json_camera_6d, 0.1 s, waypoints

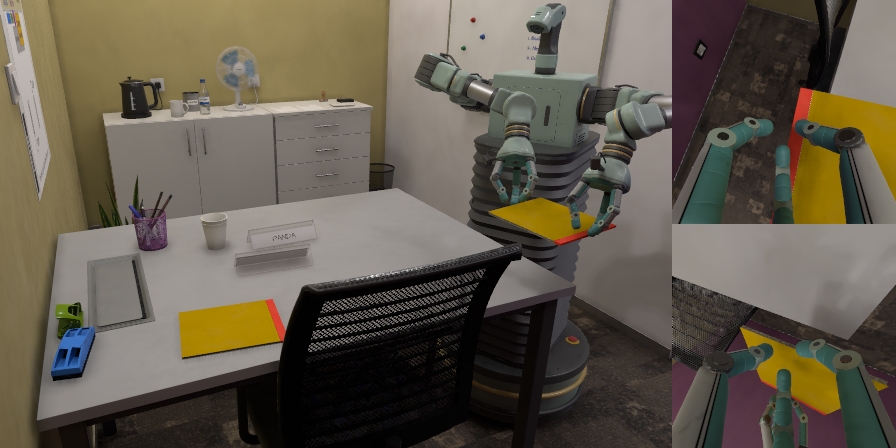R 438 -65 1326, -12 97 -19, 99 14 9, 31, tips 0 -23 147, 23 11 147, -19 11 146. L 538 6 1146, -36 93 -1, -90 -35 25, 30, tips 0 23 147, 20 -11 147, -19 -13 147. Base. Camera 625, 0 -93 -36
{"right": {"position": [0.438, -0.065, 1.326], "rotation": [-0.118, 0.181, 0.976, 0.986, 0.136, 0.094], "gripper": 0.031, "thumb": [0.000, -0.023, 0.147], "index": [0.023, 0.011, 0.147], "middle": [-0.019, 0.011, 0.146]}, "left": {"position": [0.538, 0.006, 1.146], "rotation": [-0.228, -0.102, -0.968, -0.903, -0.349, 0.250], "gripper": 0.030, "thumb": [0.000, 0.023, 0.147], "index": [0.020, -0.011, 0.147], "middle": [-0.019, -0.013, 0.147]}, "base": [0.000, 0.000, 0.000]}

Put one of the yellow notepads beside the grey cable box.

{"right": {"position": [0.504, -0.069, 1.292], "rotation": [-0.017, 0.196, 0.981, 0.986, 0.168, -0.016], "gripper": 0.027, "thumb": [0.000, -0.023, 0.146], "index": [0.002, 0.019, 0.141], "middle": [-0.020, 0.011, 0.146]}, "left": {"position": [0.578, 0.003, 1.115], "rotation": [-0.314, -0.096, -0.944, -0.861, -0.390, 0.326], "gripper": 0.037, "thumb": [0.000, 0.023, 0.147], "index": [0.020, -0.012, 0.147], "middle": [-0.034, 0.005, 0.145]}, "base": [0.000, 0.000, 0.000]}
